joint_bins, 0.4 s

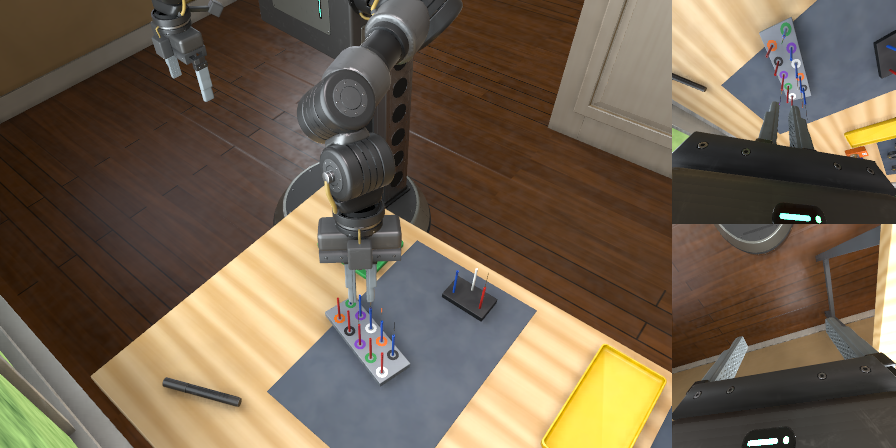R joints 135 -16 -121 77 -54 51 -172, 492 84 194, 0 0 -100, 0 100 0, 110. L joints -52 137 21 54 -62 34 145, 584 666 144, 16 18 -97, -73 68 0, 15. Torso joints 611. Camera 901 1006 812, -42 -52 -74, -73 68 -5

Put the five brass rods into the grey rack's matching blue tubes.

128 128 128 128 128 128 128 255 121 121 136 140 140 106 139 28 128
